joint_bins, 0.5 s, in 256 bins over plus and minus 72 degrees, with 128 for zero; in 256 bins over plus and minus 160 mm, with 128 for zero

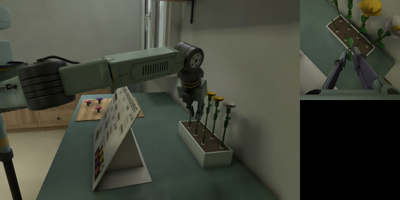R joints 58 105 -86 77 -63 69 -26, 872 -96 203, 35 36 -87, 70 -71 0, 18. Torso joints 612. Base. Camera 565 -708 465, 20 93 -31, 98 -21 2

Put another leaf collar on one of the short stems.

117 125 125 112 126 130 122 34 128 128 128 128
